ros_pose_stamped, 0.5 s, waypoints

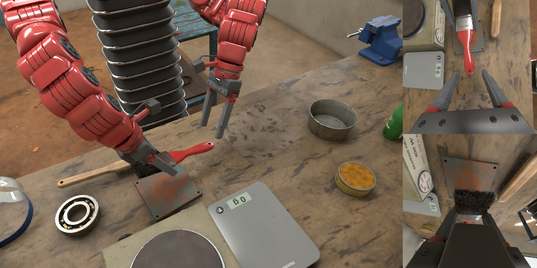R 622 -170 89, -2 45 -89, -99 -13 -4, 51. L 599 -30 125, 18 -39 -90, -98 -10 -16, 58. Camera 1035 -269 614, -63 30 -72, 46 89 -3
right_pose: {position: {x: 0.6221, y: -0.1702, z: 0.0893}, orientation: {x: -0.733, y: 0.640, z: 0.162, w: 0.167}}
right_gripper: {position: 0.0506}
left_pose: {position: {x: 0.5989, y: -0.0296, z: 0.1250}, orientation: {x: 0.714, y: -0.664, z: 0.206, w: 0.083}}
left_gripper: {position: 0.0582}

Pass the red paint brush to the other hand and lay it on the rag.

right_pose: {position: {x: 0.6124, y: -0.1425, z: 0.0953}, orientation: {x: -0.734, y: 0.615, z: 0.204, w: 0.202}}
right_gripper: {position: 0.0419}
left_pose: {position: {x: 0.5958, y: -0.0238, z: 0.1286}, orientation: {x: 0.717, y: -0.659, z: 0.206, w: 0.094}}
